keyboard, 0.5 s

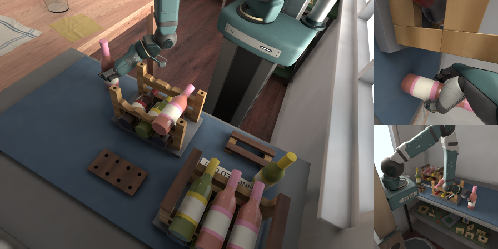R -209 535 599, -74 59 34, -42 0 -91, 45, tips 15 18 124, 24 78 125, 6 77 125. Base. Camera 1427, 11 81 58, 99 -13 0

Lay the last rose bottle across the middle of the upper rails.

> r10 x15 thumb 0 1 0 index 0 -1 0 middle 0 -1 0
